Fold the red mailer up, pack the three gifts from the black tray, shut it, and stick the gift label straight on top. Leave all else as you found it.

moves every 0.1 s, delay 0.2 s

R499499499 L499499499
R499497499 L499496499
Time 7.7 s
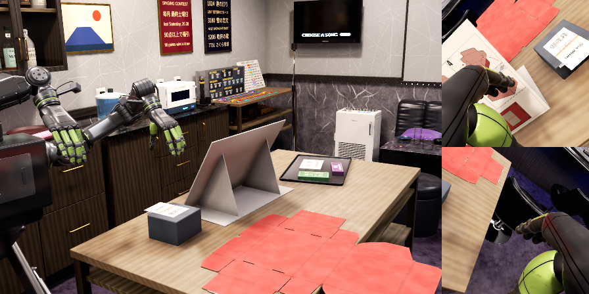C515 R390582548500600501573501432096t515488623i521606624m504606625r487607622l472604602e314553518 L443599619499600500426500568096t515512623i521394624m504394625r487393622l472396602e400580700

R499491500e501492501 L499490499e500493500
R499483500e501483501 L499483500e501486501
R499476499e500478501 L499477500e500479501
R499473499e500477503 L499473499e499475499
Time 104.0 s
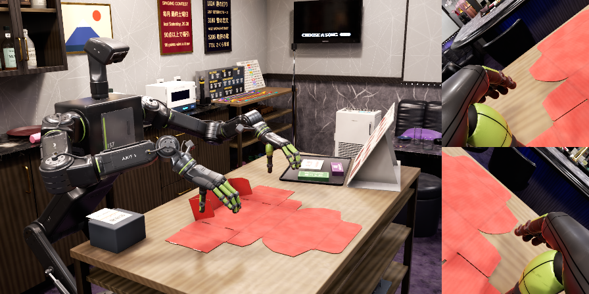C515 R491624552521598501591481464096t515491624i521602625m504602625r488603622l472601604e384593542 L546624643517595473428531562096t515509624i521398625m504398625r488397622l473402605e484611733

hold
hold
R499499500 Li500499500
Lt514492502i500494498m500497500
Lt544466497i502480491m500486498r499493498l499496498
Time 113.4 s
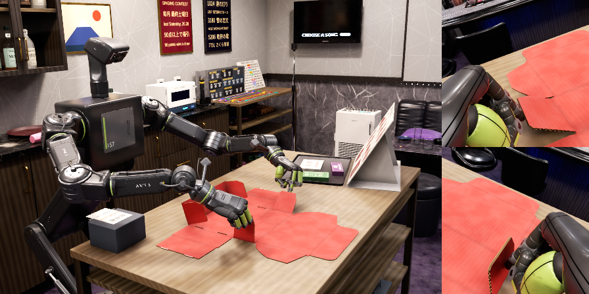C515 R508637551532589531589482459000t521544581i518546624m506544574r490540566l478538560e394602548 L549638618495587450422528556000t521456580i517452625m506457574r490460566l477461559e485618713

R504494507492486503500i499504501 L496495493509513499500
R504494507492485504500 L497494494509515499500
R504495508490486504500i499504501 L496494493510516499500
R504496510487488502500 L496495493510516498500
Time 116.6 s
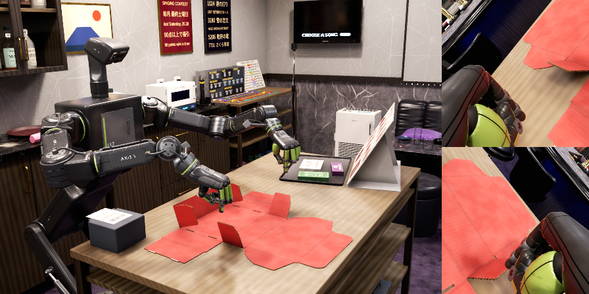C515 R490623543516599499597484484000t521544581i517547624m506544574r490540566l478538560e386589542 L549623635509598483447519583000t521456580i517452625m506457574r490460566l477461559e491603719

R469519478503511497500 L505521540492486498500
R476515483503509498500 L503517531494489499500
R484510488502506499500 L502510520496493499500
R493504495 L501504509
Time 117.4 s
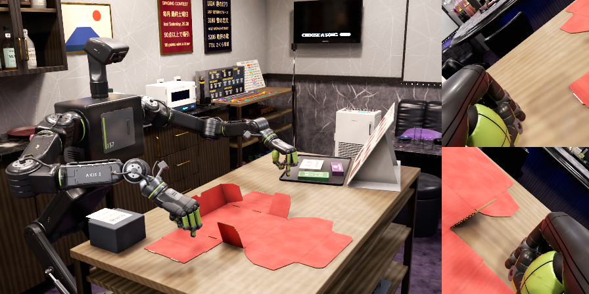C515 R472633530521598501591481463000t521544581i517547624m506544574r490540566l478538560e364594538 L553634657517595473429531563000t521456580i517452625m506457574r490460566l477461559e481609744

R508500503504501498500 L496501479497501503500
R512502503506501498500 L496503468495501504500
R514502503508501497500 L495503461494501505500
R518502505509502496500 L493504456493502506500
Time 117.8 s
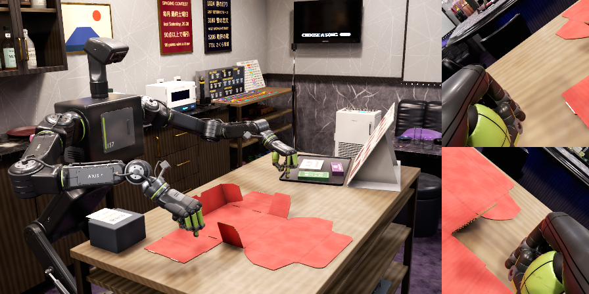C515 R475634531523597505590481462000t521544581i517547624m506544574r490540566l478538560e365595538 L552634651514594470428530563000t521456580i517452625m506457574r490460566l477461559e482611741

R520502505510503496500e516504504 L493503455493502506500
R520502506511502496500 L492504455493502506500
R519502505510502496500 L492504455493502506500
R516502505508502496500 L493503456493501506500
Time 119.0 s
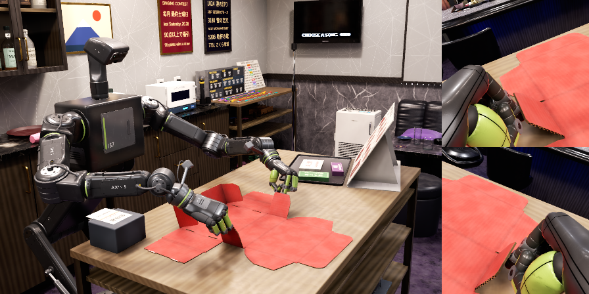C515 R494635538534589529586483452000t521544581i517547624m506544574r490540566l478538560e380600542 L542638605492586450426528561000t521456580i517452625m506457574r490460566l477461559e485618706

R506497508494488504500 L493494490504506499500
R507496510493487504500 L495496492506510499500i500501500
R506496511492486504500 L496497494508514499500
R506496511490487504500 L496496494509515498500
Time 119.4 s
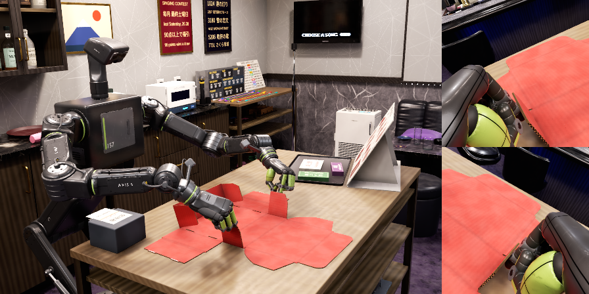C515 R497635541524593526594484470000t521544581i517547624m506544574r490540566l478538560e387598544 L538635600489589456432525568000t521456580i517452625m506457574r490460566l477461559e486615700

R506497511488489503500 L496496494510516498500
R506497511486491501500 L495496493510515497500
R506497511486492500500i500502501 L494496493509514495500
R507499514487491500500e512493505 L492497492508512490500
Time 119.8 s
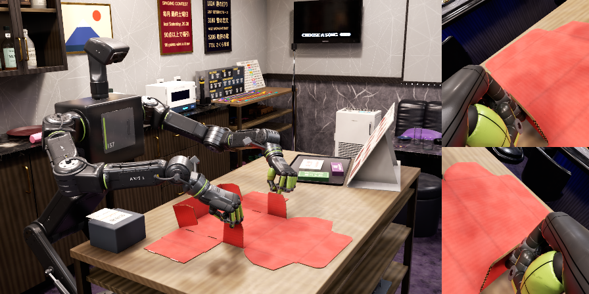C515 R499634545516597516598486487000t521544581i517547624m506544574r490540566l478538560e392596546 L537635598484594470448517584000t521456580i517453624m506457574r490460566l477461559e487608693

R508502516490490500500 L491498490507510486500
R509506517495489500500 L489499489506509486500
R509510516498490500500 L489500488505510488500
R509513514500493500500 L488505485502511493500
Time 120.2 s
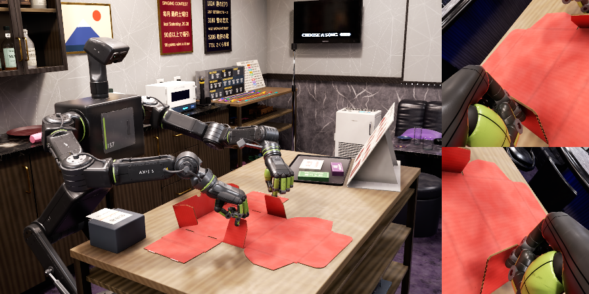C515 R504635551514599501599486506000t521544581i517548625m506544574r490540566l478538560e398594548 L533635593498599485468514594000t521456580i517453624m506457574r490460566l477461559e487603686

R507513512500495500500 L487510483500511498500
R504513509i499500500 L488514486500509500500
R503511507 L490514489500506500500
R501509504 L493514492i500499500
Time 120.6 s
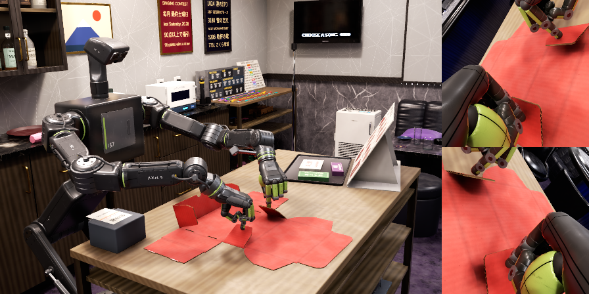C515 R507641555514599502598486514000t521544581i517548625m506544574r490540566l478538560e401597551 L529638587503599486482514597000t521456580i517453624m506457574r490460566l477461559e485603681

R501507503 L495512495500501500500
R500505503 L496510498i500499500
R499505503 L498507499i500499501
R498500501i499502501 L498506500i500498501
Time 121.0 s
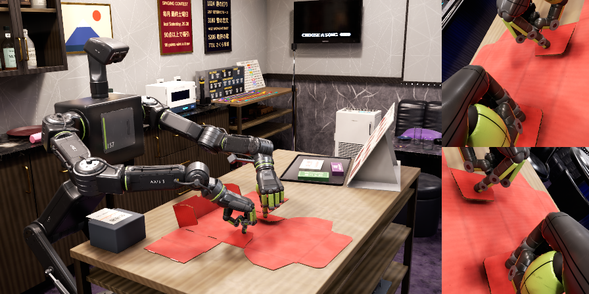C515 R508644556515599501598485514000t521544581i517546624m506544574r490540566l478538560e403599552 L526644584502599486486514598000t521456580i517453624m506457574r490460566l477461559e483605677

R497492499500502501500 L498505501e501498500
R495479496500504500500i499502501 L500495504500498500500i499498501e504497504
R493468491500505500500 L502482507501496500500i499497501e505494508
R489463486500507500500 L506467512500494500500i499498500
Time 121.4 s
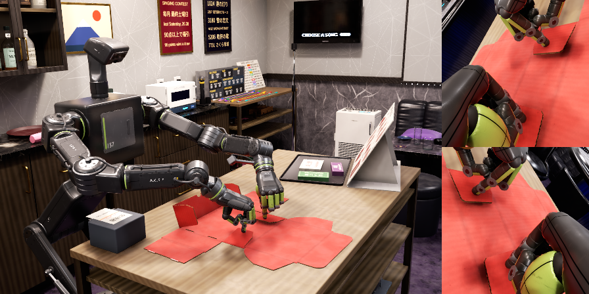C515 R508642556514599501598486512000t521544581i517547624m506544574r490540566l478538560e402598552 L526644584502599486486514598000t521456580i518455624m506457574r490460566l477461559e483605677

R484463482500508500500i500499500 L509460517500493500500i499497500
R477467478500509500500e480482485 L513461525500491500500i500498501
R471474476500509500500 L514464531500490500500i500498501
R465483474500509500500 L514474541500490500500
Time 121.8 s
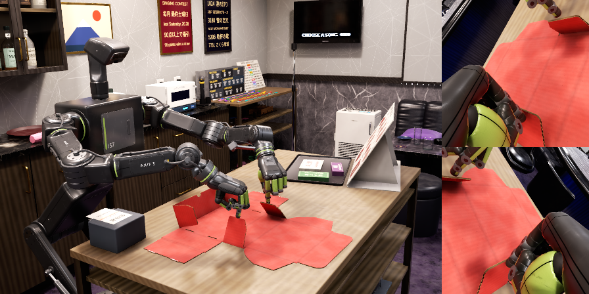C515 R502627549514599500599486501000t521544581i517549625m506544574r490540566l478538560e397592547 L530631589504599487477514596000t521456580i517454624m506457574r490460566l477461559e487601682

R461491473501509500500 L514483548499490500500
R460498473501509500500 L513493552498490500500
R460504474501510499500 L512501552497489500500
R460511475502511498500 L512509552495487500500
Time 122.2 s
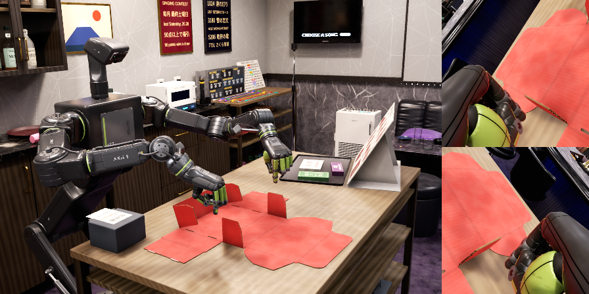C515 R486621538515599498598485487000t521544581i517547624m506544574r490540566l478538560e382588540 L537621607506599486462515591000t521456580i518452625m506457574r490460566l477461559e491599697

R462516476503512497500 L511516551493485499500e490516552
R465519478504512497500 L509520547492485498500
R468519480503512498500 L508522542492486498500
R474516484502510498500 L507518534493489499500
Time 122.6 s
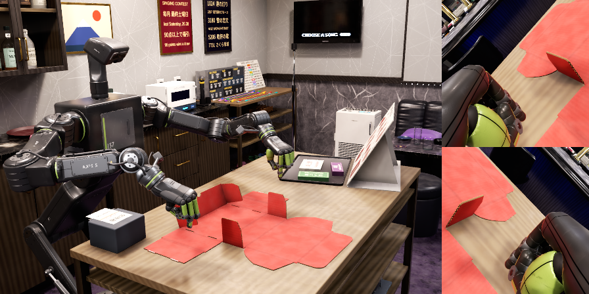C515 R469627527518598499594482470000t521544581i517547624m506544574r490540566l478538560e363590537 L543626629510597479445523580000t521456580i518452625m506457574r490460566l477461559e490605719

R481512489502506498500 L505513525495492500500
R490506494501503499500e491497500 L502507513497495500500
R497501498
L500499501
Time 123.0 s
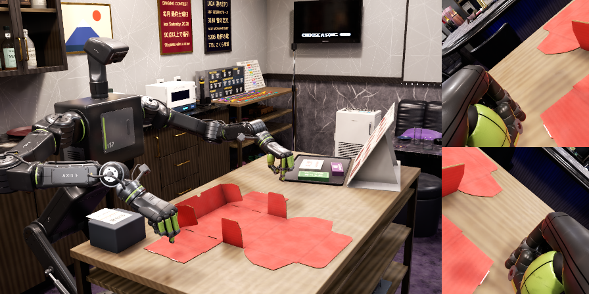C515 R458633521521598500589481458000t521544581i517547624m506544574r490540566l478538560e351591538 L546634641515595472433530568000t521456580i518452625m506457574r490460566l477461559e484611734

hold
hold
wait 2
L500499501
R500498501
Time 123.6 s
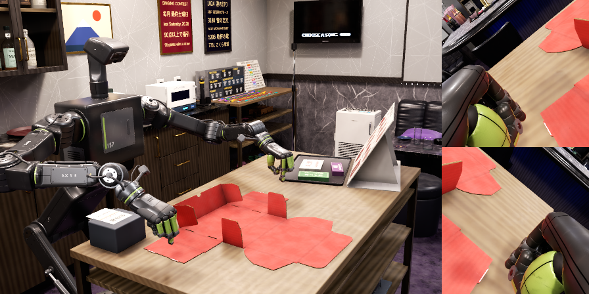C515 R458633521521598499588481457000t521544581i517547624m506544574r490540566l478538560e351590537 L546634642515595472433531568000t521456580i518452625m506457574r490460566l477461559e484611735

L500499501
hold
R499499501
R498505501 L499504501
R498516501 L498515501
R498523501 L498524501
R498525501 L498527501
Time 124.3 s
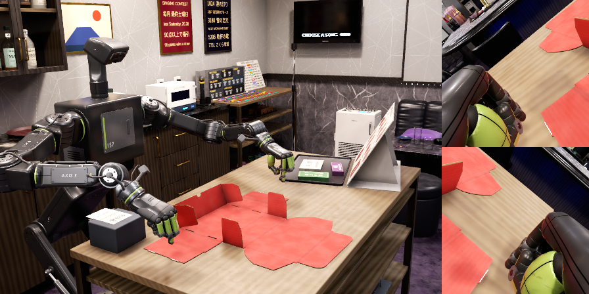C515 R458634521521598499588481457000t521544581i517547624m506544574r490540566l478538560e351590538 L547635642515595472433531568000t521456580i518452625m506457574r490460566l477461559e484611735

R498522501 L499522501
R499517501 L499517500
R501510503 L497511498
R503505505 L496506496
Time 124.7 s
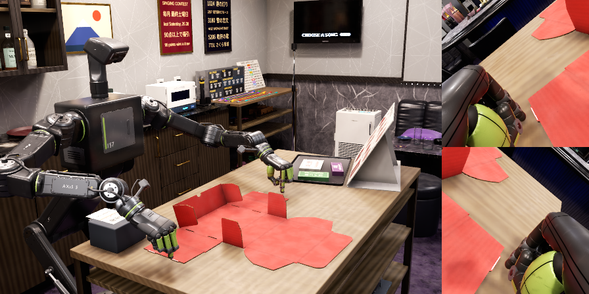C515 R458646521521598499588481457000t521544581i517547624m506544574r490540566l478538560e351594538 L546646642515595472433531568000t521456580i518452625m506457574r490460566l477461559e481616735

R504504508 L494504493
R506503510i500502501 L492504491
R505503509503500500500 L493504492499500502500
R504503508507499498500 L495504494496500505500
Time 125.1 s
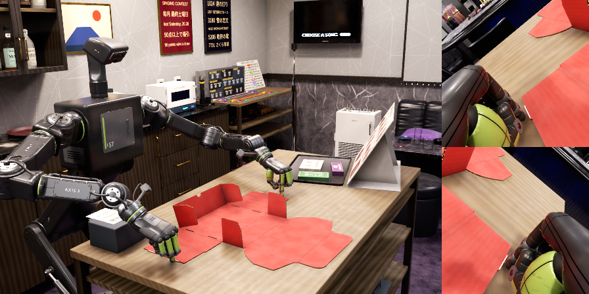C515 R459647522522598499588480457000t521544581i517546624m506544574r490540566l478538560e352595538 L545647640516594471433532567000t521456580i517452625m506457574r490460566l477461559e481617734

R503504508511499496500i499504501 L495504494492501509500
R503504508515499494500 L495504495489502511500
R503503508515499494500i500503501 L495504494489502511500i500499500
R504502508513498495500 L495503494490501510500
